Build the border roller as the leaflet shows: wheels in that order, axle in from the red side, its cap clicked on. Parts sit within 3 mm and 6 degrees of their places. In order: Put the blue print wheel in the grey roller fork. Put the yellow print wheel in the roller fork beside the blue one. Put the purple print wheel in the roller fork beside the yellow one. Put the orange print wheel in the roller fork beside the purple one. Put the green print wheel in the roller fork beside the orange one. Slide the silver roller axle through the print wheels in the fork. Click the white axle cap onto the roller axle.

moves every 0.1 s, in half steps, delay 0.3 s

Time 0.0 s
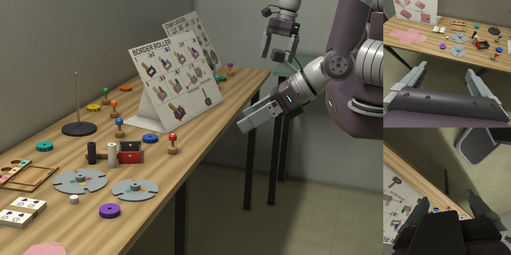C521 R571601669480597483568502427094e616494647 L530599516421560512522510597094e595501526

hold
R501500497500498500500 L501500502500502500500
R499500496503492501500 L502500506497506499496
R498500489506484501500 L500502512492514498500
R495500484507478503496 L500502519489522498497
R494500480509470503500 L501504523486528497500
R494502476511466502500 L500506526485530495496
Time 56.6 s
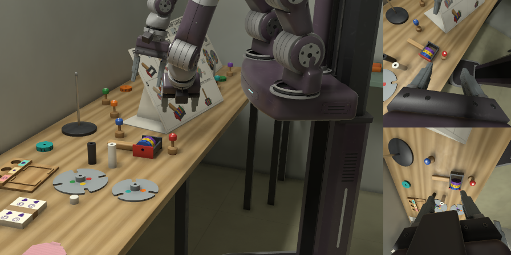C521 R468603623478597487597523503064e527502652 L493616586495578562600499510068e527510560

R484426558503480520500
R481452579506484517500
R480476596508488512500
R478490609510492509500
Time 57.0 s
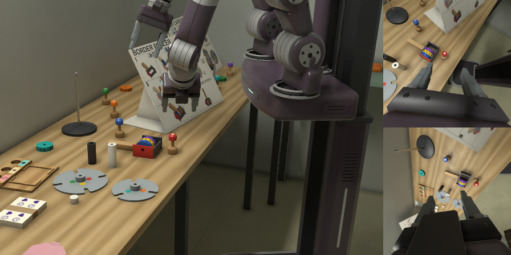C521 R465584632465592483591538519064e540495661 L493616586494578562600499510068e527510560

R480498613513496506503
R481500617514498504500
R480500615514498504500
R478500615516496505500
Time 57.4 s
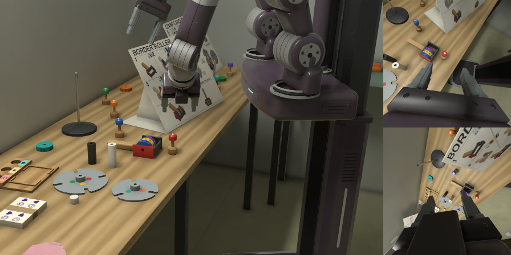C521 R461581653460590486586543528067e543494667 L493616586494578562600499510068e527510560

R480500615516496505500
R479500617516496505500
R479500617517494507500
R478500615519492506500
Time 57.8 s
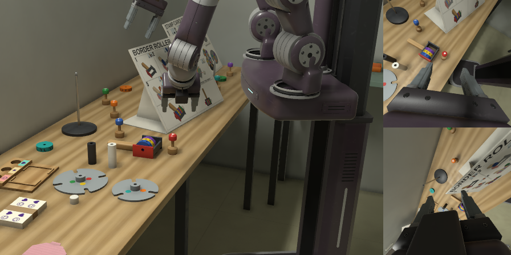C521 R456581677458590493584542534067e539495672 L493616586494578562600499510068e527510560

R480498615519492506500
R480498615520492508500
R481500617522490507500
R479500617523490507500
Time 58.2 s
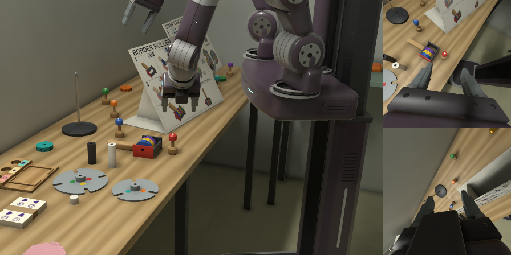C521 R452581701454589501580541544067e534497679 L493616586494578562600499510068e527510560

R478500615523488507500
R480498615523486507500
R482500612523486507500
R482512601520484502500
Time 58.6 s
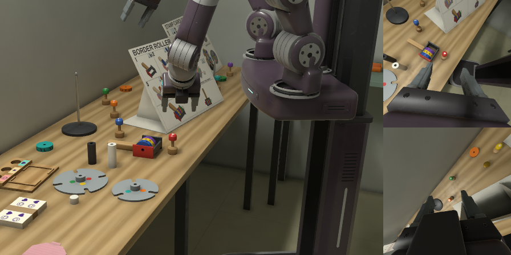C521 R447581725449586510574537557067e529501688 L493616586494578562600499510068e527510560

R485528586516480497500
R491556566511476490500
R495582548506474485500
R498600537505472484500
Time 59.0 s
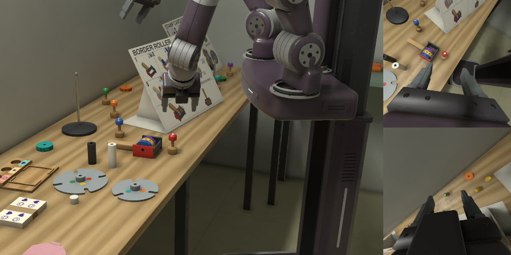C521 R443583744447584515567530568067e525506696 L493616586494579562600500510068e527510560

R498608530506470485500
R499610528509470489500
R499608528512470492500
R497606528513470495500
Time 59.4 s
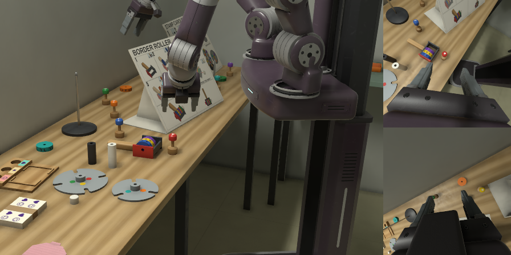C521 R442603755455589507552519583067e514522710 L493616586494579562600499510068e528510560

R497606528515470499500
R497604528515470501500
R496598527516470503500
R498580520513476502500
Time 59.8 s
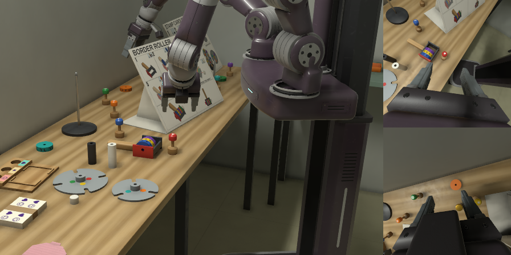C521 R441626761458591505533510594067e508539718 L493616586494579562600499510068e528510560

R499556515510484503500
R501528508505492502500
R501512504503496501500
hold
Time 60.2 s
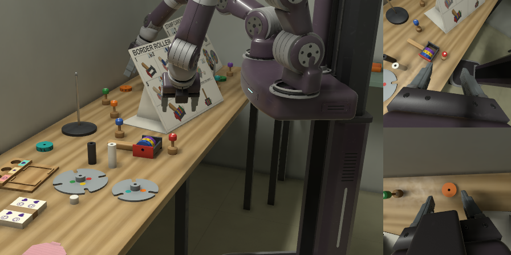C521 R439643766457590505516502599067e506554723 L493616587494579562600499510068e528510560

hold
hold
hold
hold
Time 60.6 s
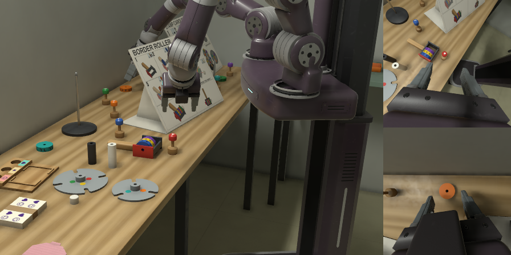C521 R439645767456590505514501599067e506556723 L493616586494579562600499510068e528510560

R502496495
hold
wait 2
R495512498 L499500509
R487526498502500499500 L493500522502500499500
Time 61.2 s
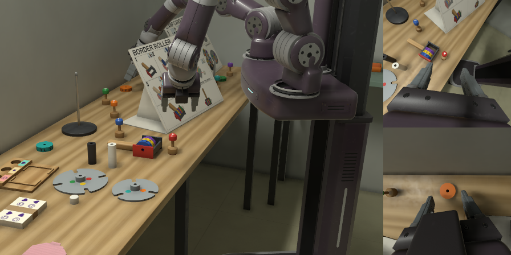C521 R439645766456590505514501599067e506556723 L493616586494579562600499510068e528510560

R479542501 L485500543506500498500
R477548501503500501500 L480500564510500499500
R483540500 L476500582514500497500
R489522499 L472500590514500497500
R496508499 L471500586514500497500
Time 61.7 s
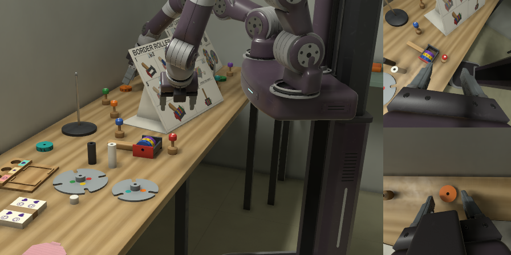C521 R436652767457590506514500599067e504566723 L491617593495577564600498510068e524511564

R499502498500500500478 L475498576512500498500
L483498555510498499500
L489498536508498499500
L495498516
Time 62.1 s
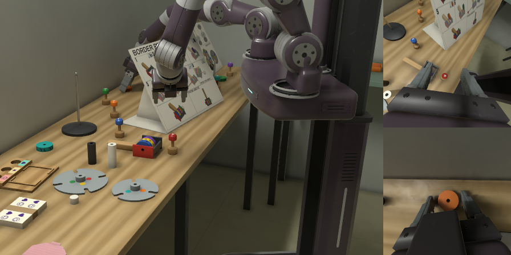C521 R434657767456590506514500599067e503571722 L485617612498571570599494509068e518515573

L498498505
hold
R502494499
R502488499
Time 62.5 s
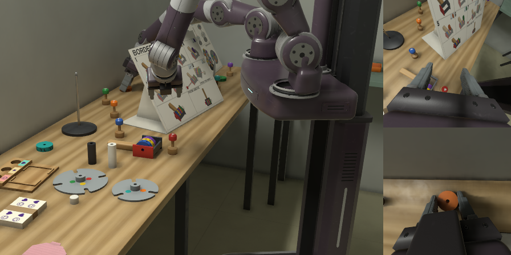C521 R433657767457590506514500599049e503571722 L482617619498568573599493509068e517517575

R503476497
R504454492499502503500
R505434490498502505500
R506412485496500508500
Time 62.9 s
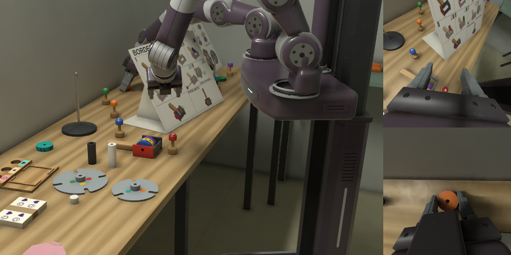C521 R433656767456590506514500599049e503569722 L482617619498568573599493509068e517517575

R507400478494500508500
R506392475493500511500
R507390472491500511500
R507386472492500513500
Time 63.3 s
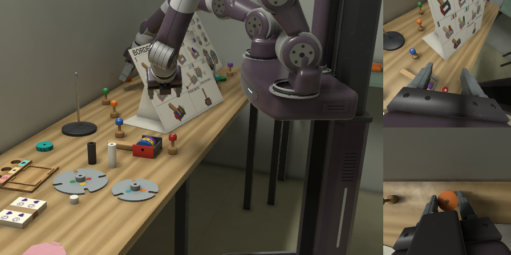C521 R434641765452588505515502599049e505552721 L482617619498568573599493509068e517517575

R507388472494500515500
R505386473498502518500
R505386473498500518500
R506386475498500520500
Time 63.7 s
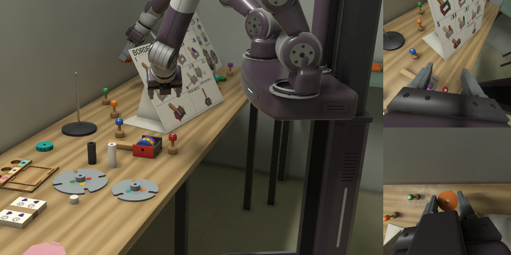C521 R435621760446584502515507599049e510538718 L482617619498568573599493509068e517517575

R506390475498500518500
R509400465494498515500
R514416455491496511500
R520440436486496507500
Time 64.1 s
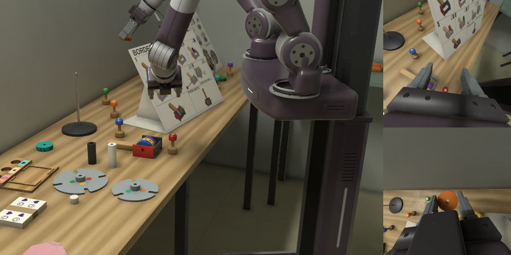C521 R436595754434575502515511598049e520519709 L482617619498568573599493509068e517517575

R527462419482496504500
R532482402481494500500
R536492395483492500500
R538498390483492500500
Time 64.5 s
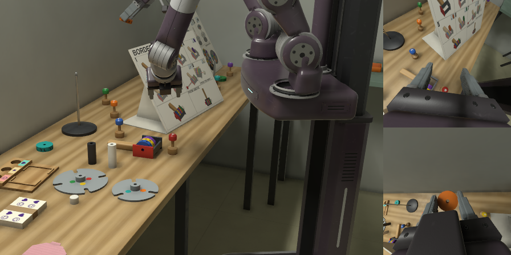C521 R439580743428570495512519597049e527510701 L482617619498568573599493509068e517517575

R540498389482492502500
R538496390484490501500
R537496388484488501500e529476460
R537496388486488503500e529478461
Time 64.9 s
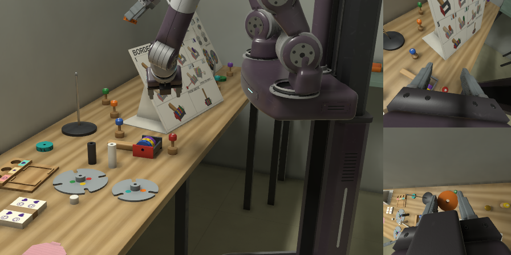C521 R446579724428568486509529595049e532505694 L482617619498568573599493509068e517517575

R540498389486488503500e531484462
R540498389486486503500e530488464
R540496389488484502500e529490467
R540496389489482504500e528492469
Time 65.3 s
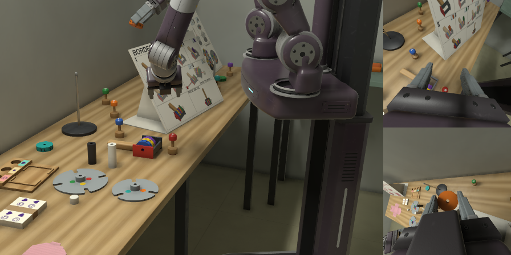C521 R453579701428565474502539592049e539499685 L482617619498568573599493509068e516517575

R540496389489482504500e526494472
R539498387487482500500e521490474
R540498389489482498500
R541504393489484493500
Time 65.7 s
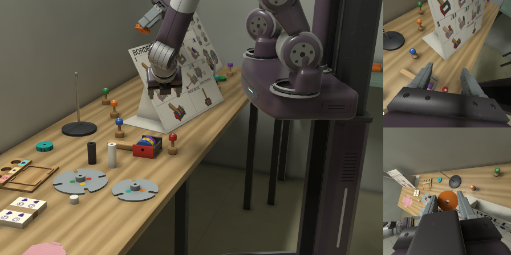C521 R462579675430559460491547588049e547497675 L482617619498568573599493509068e517517575

R540516402488484489500
R536538416487486486500
R530560433488488483500
R524582447490488482500
